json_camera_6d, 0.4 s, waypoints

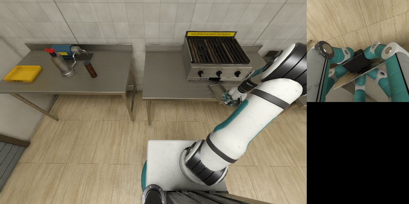R 542 -1 835, -2 49 87, -27 -84 47, 26, tips 0 -23 146, 25 -6 146, 8 18 144, -8 18 144, -24 -6 146. Base. Camera 803, 0 -54 -84
{"arm": {"position": [0.542, -0.001, 0.835], "rotation": [-0.963, 0.227, -0.147, -0.270, -0.840, 0.471], "gripper": 0.026, "thumb": [0.000, -0.023, 0.146], "index": [0.025, -0.006, 0.146], "middle": [0.008, 0.018, 0.144], "ring": [-0.008, 0.018, 0.144], "little": [-0.024, -0.006, 0.146]}, "base": [0.000, 0.000, 0.000]}

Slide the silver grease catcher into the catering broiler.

{"arm": {"position": [0.549, -0.020, 0.882], "rotation": [-1.000, -0.004, 0.003, 0.006, -0.870, 0.493], "gripper": 0.025, "thumb": [0.000, 0.014, 0.117], "index": [-0.023, 0.008, 0.098], "middle": [0.001, -0.025, 0.111], "ring": [-0.002, -0.025, 0.112], "little": [0.024, 0.007, 0.097]}, "base": [0.000, 0.000, 0.000]}
